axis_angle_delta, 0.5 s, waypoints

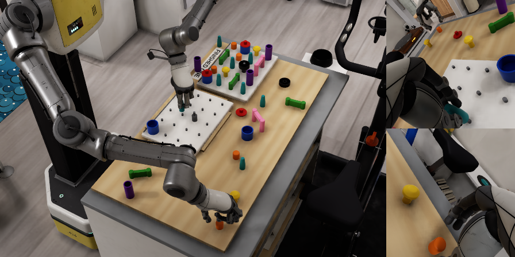R 829 -317 886, 1 0 -100, 87 50 1, 52, tips 13 17 134, 26 85 135, 7 85 135, -11 44 71. L 490 30 919, 0 0 -100, -76 65 0, 8, tips 16 -36 134, 26 -60 136, 7 -61 135, -12 -46 60. Base. Camera 1244 -1077 2190, -37 58 -72, 87 50 -5

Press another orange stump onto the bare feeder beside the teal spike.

right position: -0.1 0.1 -0.3; gripper: 4.8; thumb: 0.0 0.3 0.0; index: 0.0 -0.3 0.0; middle: 0.0 -0.3 0.0; ring: 0.0 0.0 -0.1
left position: -0.1 0.1 -0.2; rotation: -0.29 -0.96 -0.02 0.6; gripper: 0.0; thumb: 0.0 -1.3 -0.4; index: -0.3 1.1 -0.4; middle: 0.0 0.3 -0.1; ring: 0.0 0.0 0.1
base: 0.0 0.0 0.0
